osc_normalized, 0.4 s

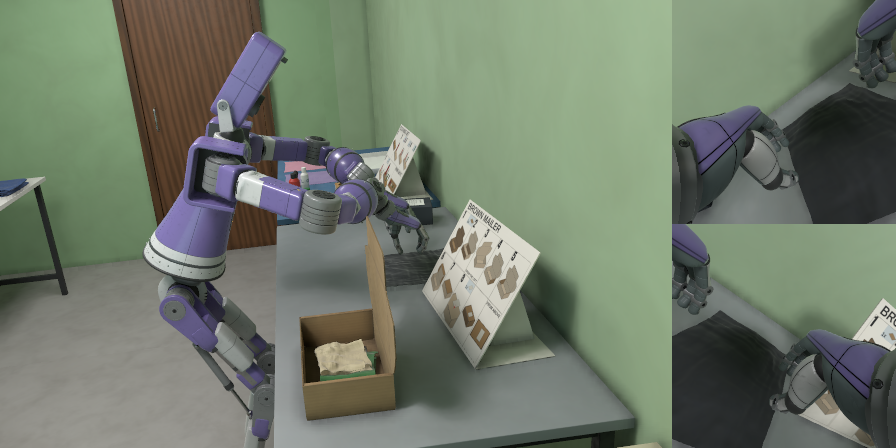R 569 -110 103, 5 0 -100, 100 -2 5, 40, tips 15 19 124, 21 74 126, 4 74 125, -12 75 122. L 570 68 102, 4 0 -100, -100 2 -4, 40, tips 15 -19 124, 21 -74 126, 4 -74 125, -13 -75 121. Base. Camera 279 -1770 779, 4 94 -33, 99 -8 -9

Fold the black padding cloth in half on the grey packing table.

[0.135, -0.034, -0.227, 0.005, 0.027, 0.001, 0.16, 0.000, 0.000, 0.000, 0.000, 0.000, 0.000, 0.000, 0.000, 0.000, 0.000, 0.000, 0.000, 0.137, -0.050, -0.229, -0.007, 0.033, 0.003, 0.16, 0.000, 0.000, 0.000, 0.000, 0.000, 0.000, 0.000, 0.000, 0.000, 0.000, 0.000, 0.000, 0.000, 0.000, 0.000]
